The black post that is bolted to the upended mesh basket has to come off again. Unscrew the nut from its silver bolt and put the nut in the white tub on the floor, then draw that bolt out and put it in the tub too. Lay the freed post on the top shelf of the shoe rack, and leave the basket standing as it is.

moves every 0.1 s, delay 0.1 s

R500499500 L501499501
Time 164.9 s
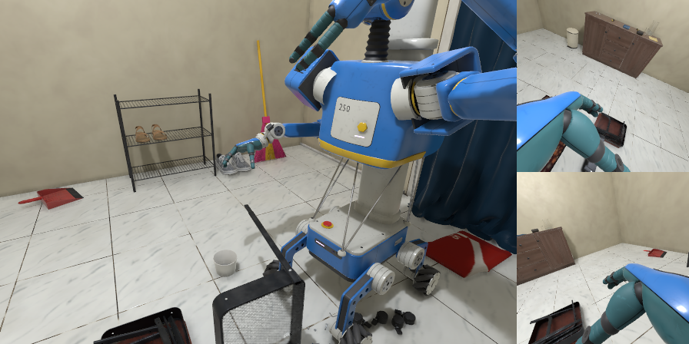C523 R479607521478558422404500527096t515488623i521606624m504606625e591583583 L521498390448560561543457579096t515512623i521394624m504394625e617514362

B499504500
B495515499
B489530498
B485543498
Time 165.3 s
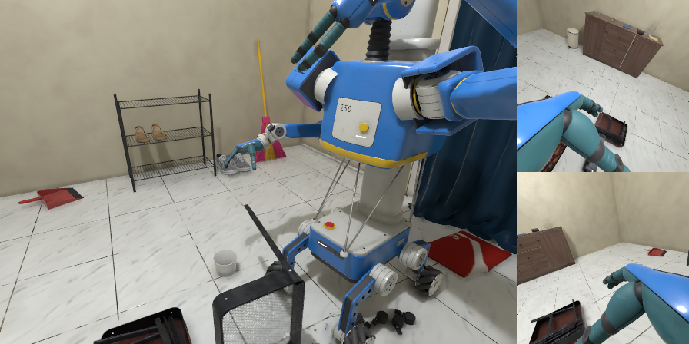C523 R482608520478558422404501528096t515488623i521606624m504606625e593583582 L523498389448560561542457579096t515512623i521394624m504394625e619514360

B482551498
B481555497
B481555497
B483548497
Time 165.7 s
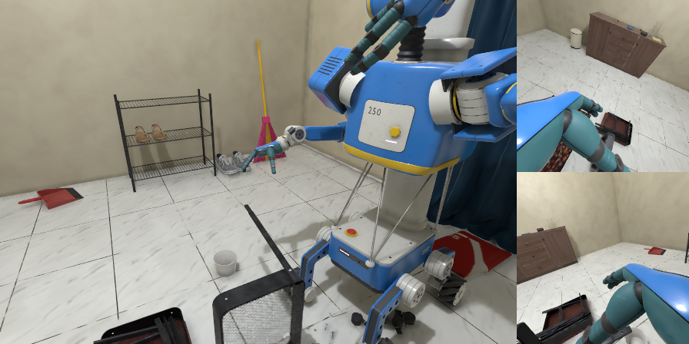C523 R502607507477558422404500528096t515488623i521606624m504606625e612583569 L543498375448560561543456579096t515512623i521394624m504394625e636514348

B486538498
B491525499
R499501503
hold
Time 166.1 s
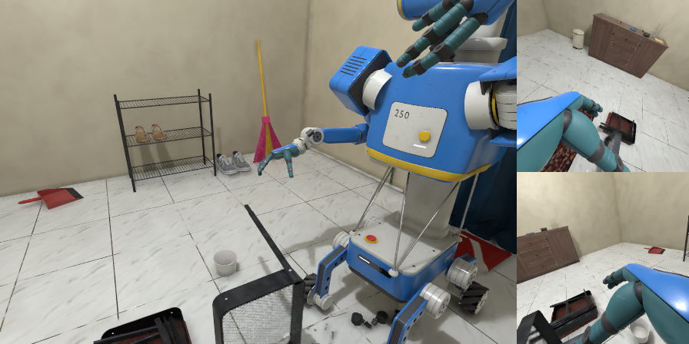C523 R515607498476559423404499529096t515488623i521606624m504606625e626583560 L556498366448559562544456578096t515512623i521394624m504394625e649514338

hold
hold
hold
hold
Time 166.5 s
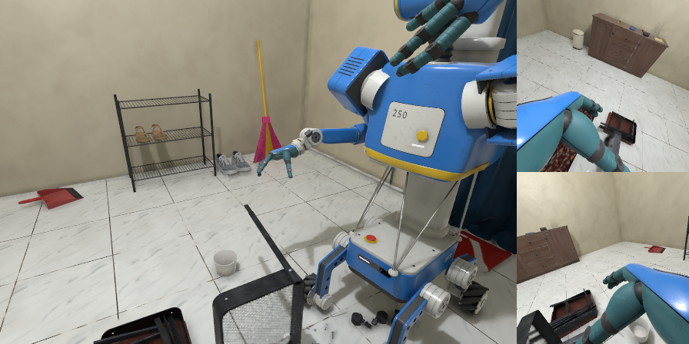C523 R514608500477558422404500529096t515488623i521606624m504606625e626583560 L554498368449560561544457579096t515512623i521394624m504394625e649514338

hold
hold
hold
Rt507504501i500503499m500501500
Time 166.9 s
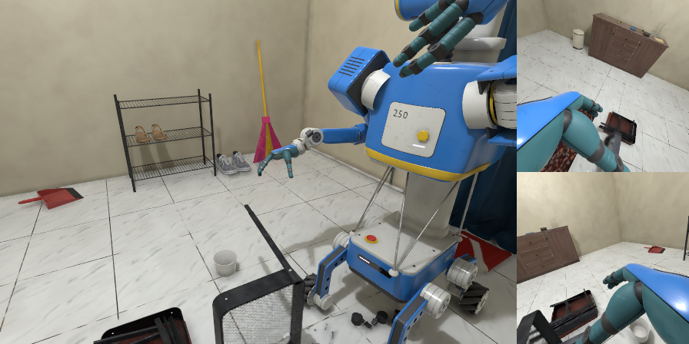C523 R514607499476558422404500529096t515488623i521606624m504606625e627583560 L554498368449560562544456579096t515512623i521394624m504394625e650514338

Rt537527501i501509496m500509499
Rt558557487i503525486m500522495
Rt552583467i505531479m500539482
Rt513590452i505531475m500536479
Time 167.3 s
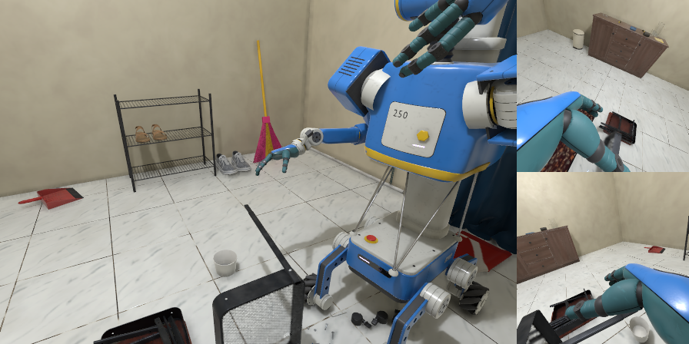C523 R514608499476558422404500529076t572536614i524627613m504628620e627583560 L554498368449560562544456579096t515512623i521394624m504394625e649514338

Rt487565462
Ri501503496m500508493
Rt488511494i500499501m500499501
Rt495498505i501491509m500474517
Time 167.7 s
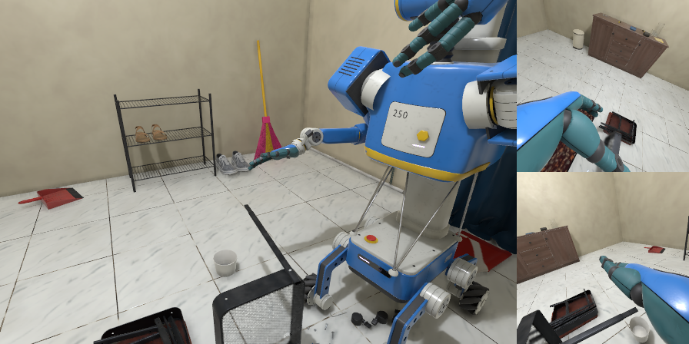C523 R514607499476558422404500529032t562599577i527642599m504651604e627583560 L554498368449560562544456579096t515512623i521394624m504394625e649514338

Rt490490513i502482515m501417514
Rt483483516i503478517m501394474
Rt477484512i502482512m501418446
Rt482490505i501489506
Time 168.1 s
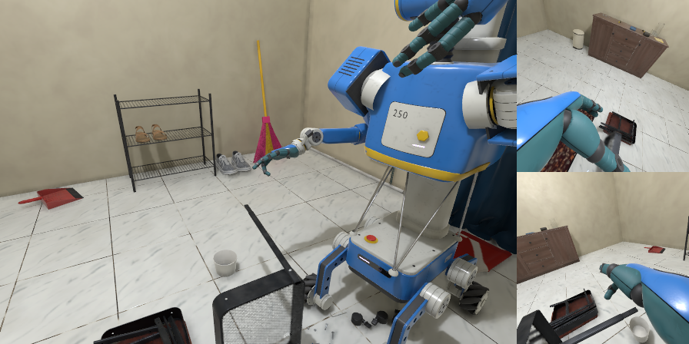C523 R514608499476558422404500529000t547589591i529623615m505554606e627583560 L554498368449560562544456579096t515512623i521394624m504394625e649514338

Rt490493502i499489505
Rt497497499m500500493
Rt499497501m500501495 Lt500499500i500501500m500501500
R493500498498500505500t500497501m500501495 L494508502497503499500t500489501i500512501m500512500
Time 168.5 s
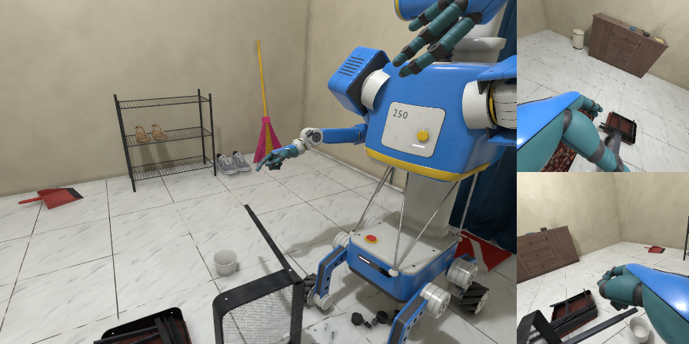C523 R514608499476558422404500529000t533580593i529611621m505539568e627583560 L554498368449560562544456579096t515512623i521394624m504394625e649514338

R480502494496501511500 L484522504493509498500i500513501
R472504490494501517500t499499500 L475534507489513497500t500485501i500513501m500512500
R471505488494500519500 L472538509488514497500t500497500i500501500m500501500
R475504488494499519500 L474537512488514497500t500489501i500506501m500503500
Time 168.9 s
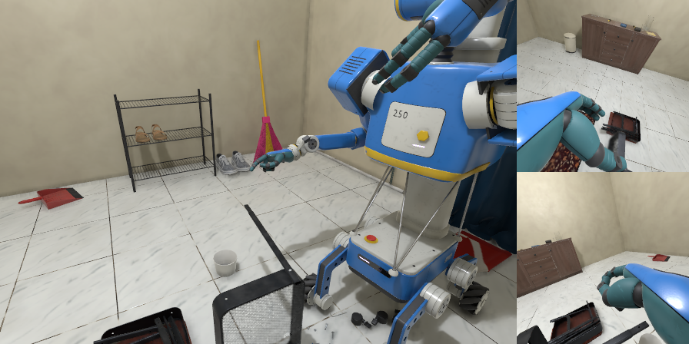C523 R506608496468549419405486530000t533578594i528610621m505540564e623586558 L548508369458567561552463577076t515499624i521409626m504406625e645517338

R479502488494499519500 L477537513488515497500t500496500i500503500m500505500
R484501488495499519500 L478536515488515497500i500503500m500505500
R488501487495498520500 L479536516489515498500i500501499m500505500
R492500487495496520500 L481535518489515498500t500494500i500503500
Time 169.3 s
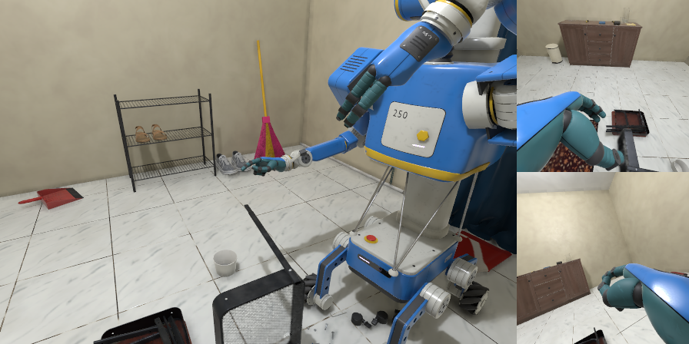C523 R498609491458534416411465530000t532578594i528610621m505540564e612588563 L539523374473578556565472570067t515493625i521412626m504410625e636522338

R495500488495495519500 L482535519489515498500t501482499i500510500m500506500
R499499489495495518500 L483534520489515499500t500495500i500503500m500502500
R503499489495494519500 L484533521489516499500t500506500i500498500m500499500
R506499489496493519500 L485532522490516500500
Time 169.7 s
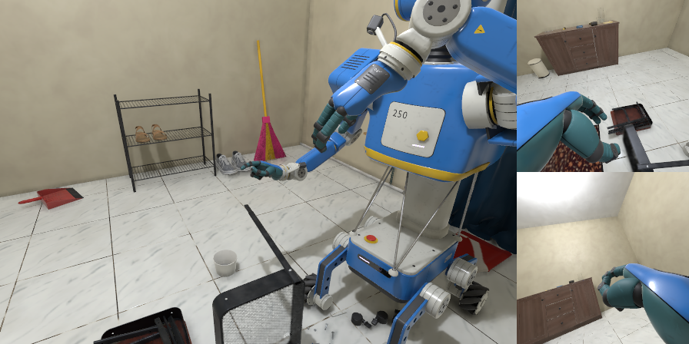C523 R496609486457517411421445528000t532578594i528610621m505540564e598588568 L532538381486586548578480559052t516483624i521418626m504415625e628527339

R509499491496492518500 L486531524490516500500m500498500
R512499492496491517500 L488530525490515500500
R514499494496490517500 L489529527490516500500
R516500496496490517500 L490528527490516500500
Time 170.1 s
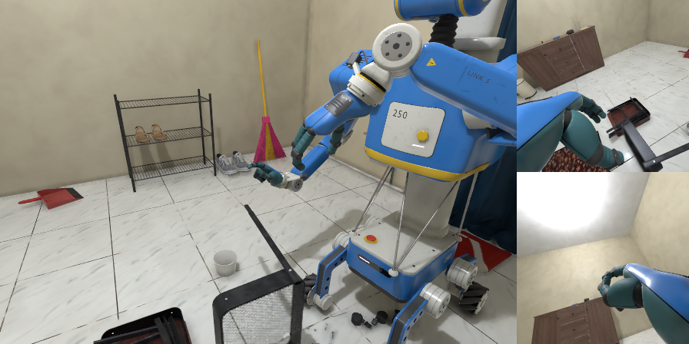C523 R500609483464502407434429523000t532578594i528610621m505540564e588589567 L527550390496593538589486543066t515494625i521413626m504412625e620532342

R518501498495489517500 L490527528490516501500
R519502500495488516500 L491525528490516502500
R520501503496488516500 L492524530490516502500e481505510
R522502506496487515500 L493522531490516502500
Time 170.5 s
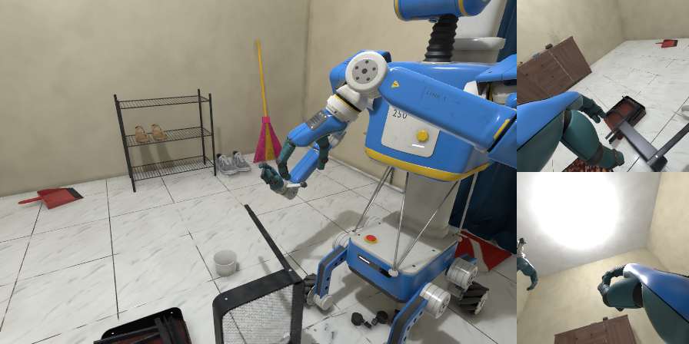C523 R508609482479490403448417519000t532578594i528610621m505540564e580590565 L523562400502597525597492524066t515494625i521413626m504412625e612536345

R523503508496487515500 L495521532491516502500
R521503509496487513500 L496519532491516503500
R518503510497488511500 L496518533491516503500
R514502509498490509500 L497515531491515503500
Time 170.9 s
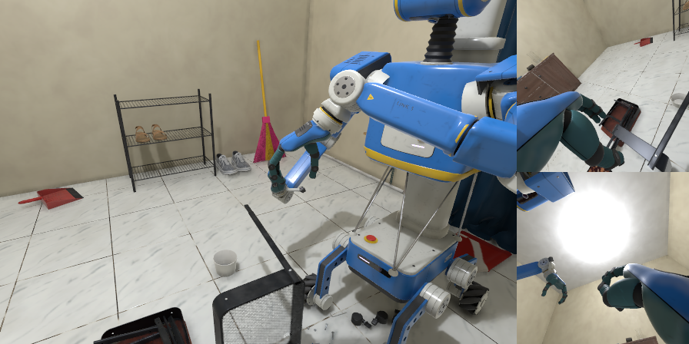C523 R517610485498483401462409516000t532578594i528610621m505540564e575591564 L521570412503599511600496503066t515494625i521413626m504412625e604538350

R511501508498493507500 L498512528493513503500
R507499505498496504500 L499508521494510503500
R504499502 L500506516496508502500
L500502510498505502500
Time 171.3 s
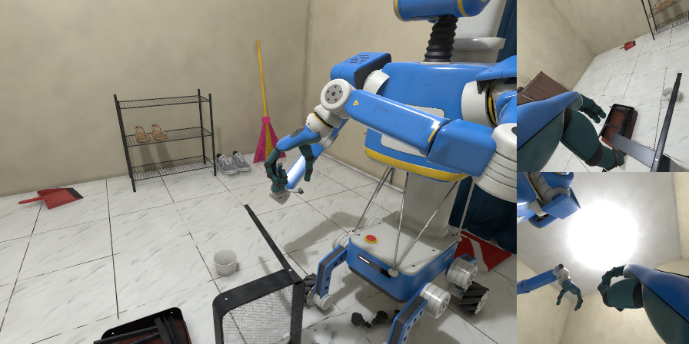C523 R521611488508481402468407516000t532578594i528610621m505540564e572591563 L519575422501600501599499487066t515494625i521413626m504412625e598539354

L501500505499502501500
L501499501
hold
hold
hold
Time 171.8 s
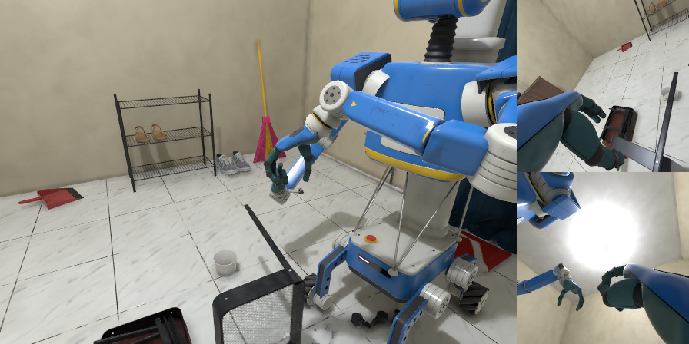C523 R521611488508480402468407516000t532578594i528610621m505540564e571591563 L519576424500600500599500484066t515494625i521413626m504412625e596540356

hold
R501497500 L502497499
R502497499
hold
L501498500
hold
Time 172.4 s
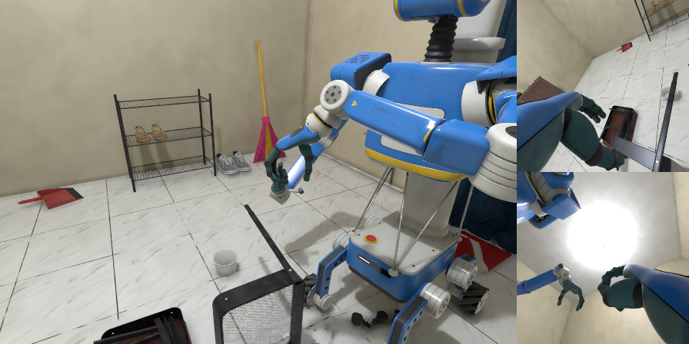C523 R521611488508480402468407516000t532578594i528610621m505540564e572591563 L519576423500600500599500484066t515494625i521413626m504412625e597540355

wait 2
R500501500 L501501500
R500505500e499506500 L501506500e500505500
R501511500e499512501 L501511500e500511500
R501516500e500518501 L501516499e500518500
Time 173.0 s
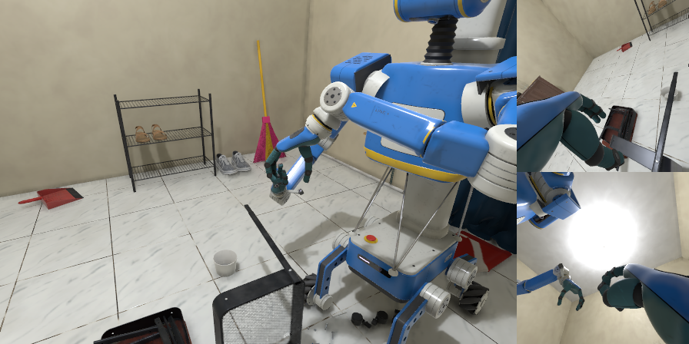C523 R521612488508480402468407516000t532578594i528610621m505540564e571592563 L519577423500600500599500484066t515494625i521413626m504412625e597540355

R501520500e500521500 L501520500e500522500
R500524500e499524498 L501525500e500525500
R500527500e498526496 L501527500e500526500
R500525500e499525497 L501525500e500525500
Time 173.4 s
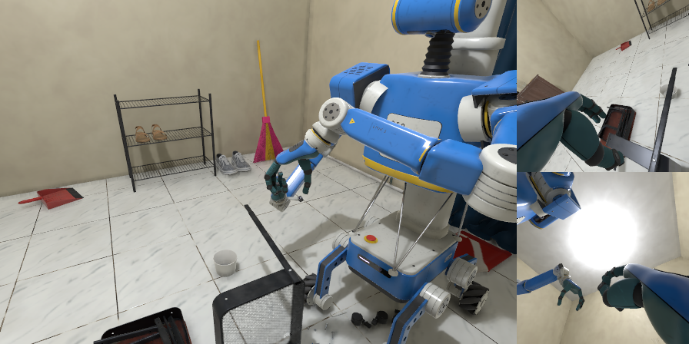C523 R521622488508480402468407516000t532578594i528610621m505540564e571600563 L519586423500600500599500484066t515494625i521413626m504412625e597548355

R501522500e500523499 L501522500e500523500
R501521500e500523500 L501521500e500523500
R501521500e500523500 L501522499e500524500
R501520500e500522500 L501521499e500523500
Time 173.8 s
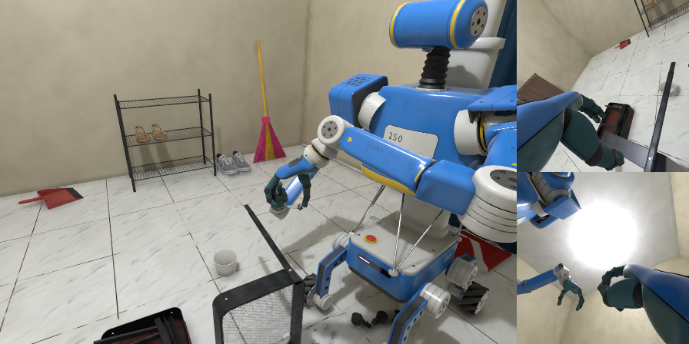C523 R521632488508480402468407516000t532578594i528610621m505540564e571611562 L519597423500600500599500484066t515494625i521413626m504412625e597560355

R501519500e500522500 L501520500e500522500
R501521499e499522500 L501521500e500522500
R500521499e499523500 L501521500e500522500
R500522500e499524500 L501522500e500523500
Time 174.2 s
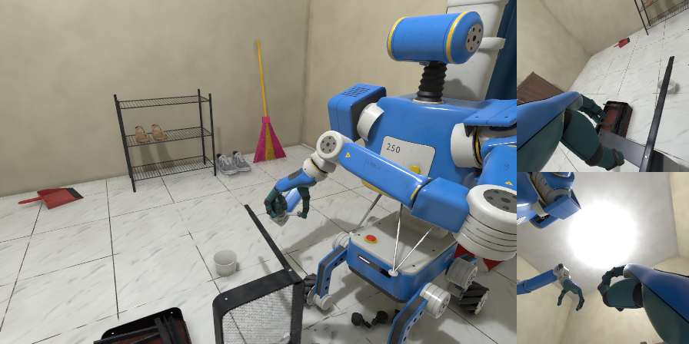C523 R521640488508480402467407516000t532578594i528610621m505540564e571618562 L519605423500600500599500484066t515494625i521413626m504412625e597566355

R500523500e500524500 L501522500e500524500
R501522500e501524500 L501522500e500524500
R501521500e500523500 L500522500e500524500
R501520500e500522500 L500520500e500522500
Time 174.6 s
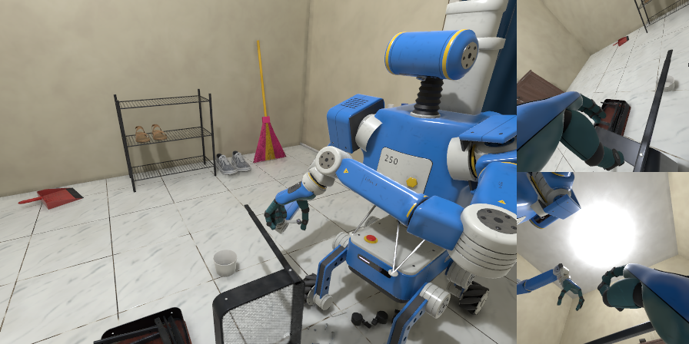C523 R521649488508480402468407516000t532578594i528610621m505540564e571627562 L519614423500600500599500484066t515494625i521413626m504412625e597576355

R500521500e500522500 L501521500e500523500
R500521500e500523500 L501521500e500523500
R500521500e500523500 L501521499e500523500
R501521500e500523500 L500521499e500523500
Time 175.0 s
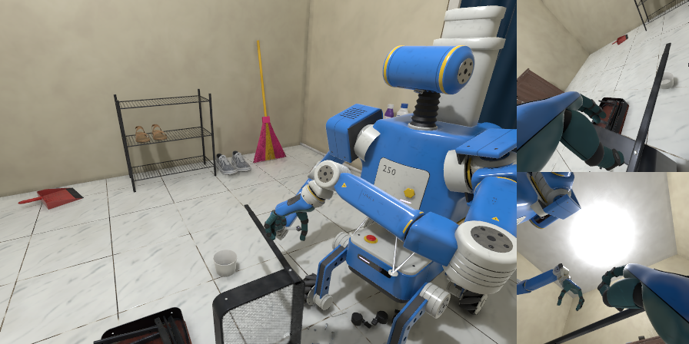C523 R521659488508480402468407516000t532578594i528610621m505540564e571638562 L519624423500600500599500484066t515494625i521413626m504412625e597587355

R501521500e500523500 L501521500e500523500
R501522500e500523500 L501522500e500523500
R500522500e500523500 L501522500e500523500
R500521500e500523500 L500521500e500523500
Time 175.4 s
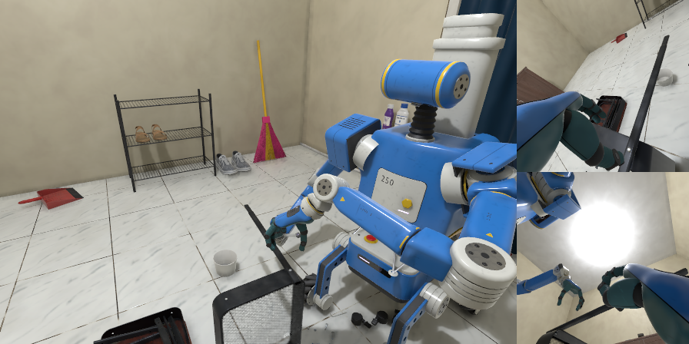C523 R521667488508480402468407516000t532578594i528610621m505540564e571645562 L520632423500600500599500484066t515494625i521413626m504412625e597593355

R500518500e500522501 L500519500e499522500
R501514500e501520504 L501514500e499519500
R501509500e501514503 L501509500e499513500
R500505500e500507501
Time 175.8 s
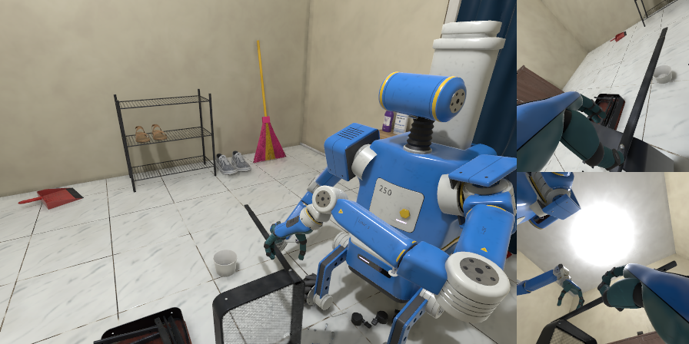C523 R521674488508480402468407516000t532578594i528610621m505540564e571653563 L519639423500600500599500484066t515494625i521413626m504412625e597602355

Re500502499
hold
R501499500
L501500500
hold
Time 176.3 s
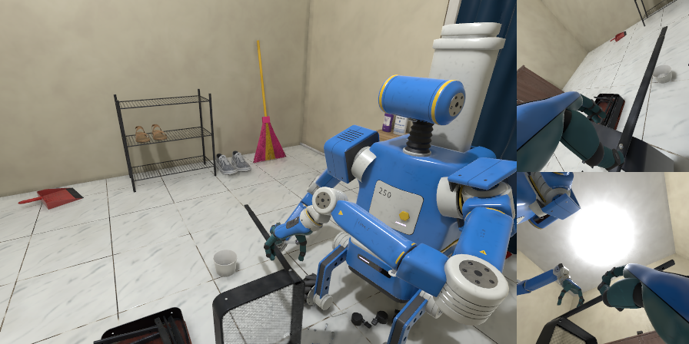C523 R521675488508480402468407516000t532578594i528610621m505540564e571655563 L519639423500600500599500484066t515494625i521413626m504412625e597603355

R499501494500497500500 L501500500500503500500
R495505480501490500500 L501499500500509500500
R491508466501484500500 L501500501500515500500
R489510460500481501500 L501500501501519500500
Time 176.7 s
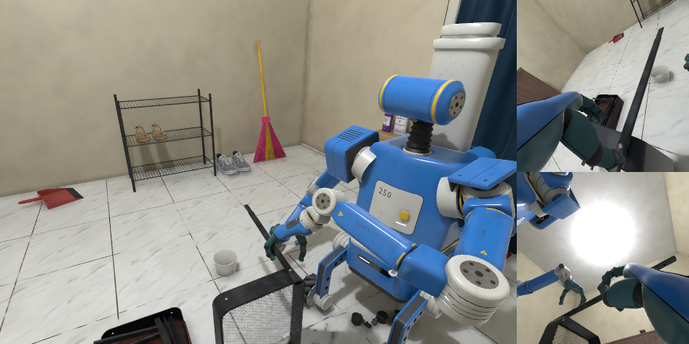C523 R520676485513481403467407514000t532578594i528610621m505540564e569656561 L520640423500600499598500479066t515494625i521413626m504412625e597603355

R489510459500481500500 L501500501501520500500
R489510459501481500500 L502500500500519500500
R491508458501483500500 L502500501500519500500
R493506458501486501500 L502500501500519500500
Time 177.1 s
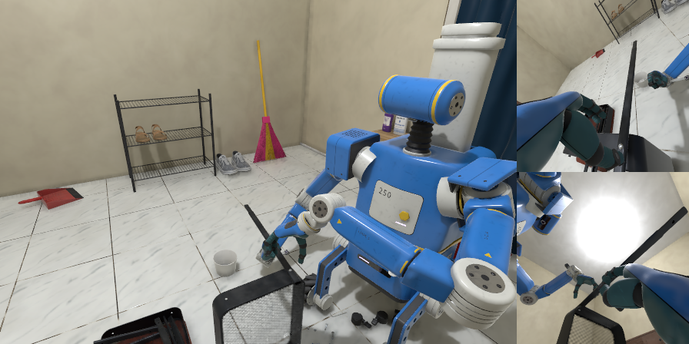C523 R517680470537481409464407505000t532578594i528610621m505540564e554661545 L520640424500600500589500455066t515494625i521413626m504412625e599604354

R495502457500489501500 L502500501501519500500
R497498456500493500500 L502500501500519500500
R500494458501496500500 L502500501500520500500
R501493463 L502500502500520500500
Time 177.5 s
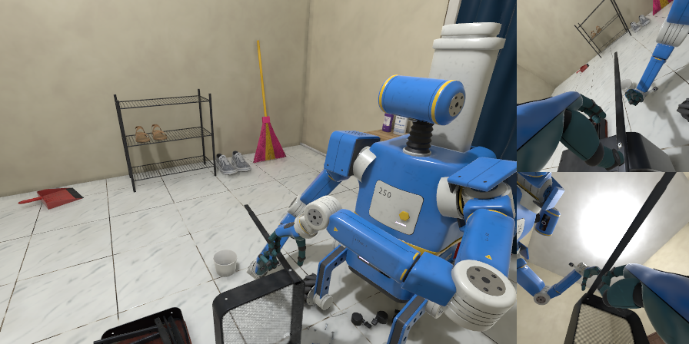C523 R515682453551481416464407500000t532578594i528610621m505540564e545663528 L520641424500600500575500434066t515494625i521413626m504412625e599605354

R501493470 L502500501501519500500
R501495477 L501500501500519500500
R501496485 L501500501500519501500
R501497493 L502500502500520500500
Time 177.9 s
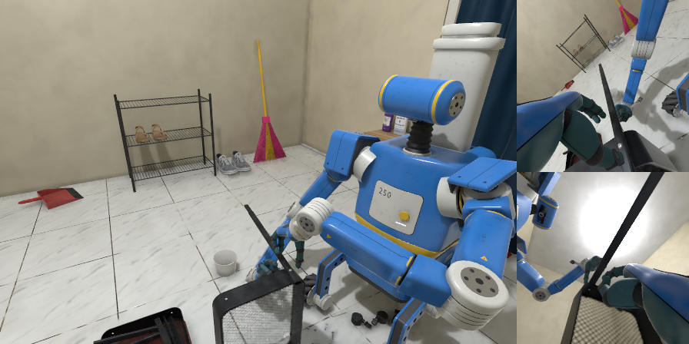C523 R516680441553481417464407498000t532578594i528610621m505540564e543664521 L521641425500600500555500416066t515494625i521413626m504412625e597607356

L502500501500517500500
L501499501500510500500
R500499500
hold
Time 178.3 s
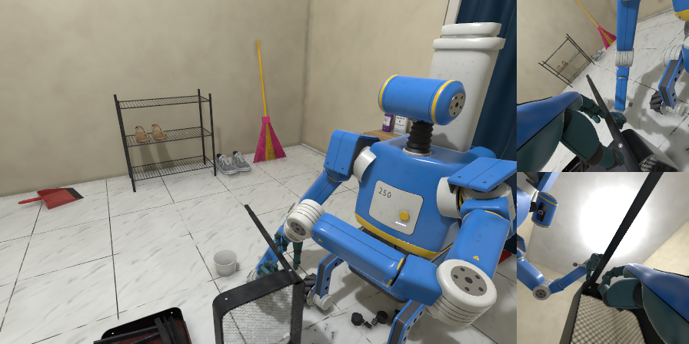C523 R516680439552482417464407498000t532578594i528610621m505540564e543664520 L521642425500600500535500406066t515494625i521413626m504412625e594608358

hold
L501504499e501499499
L500509499
L500512499
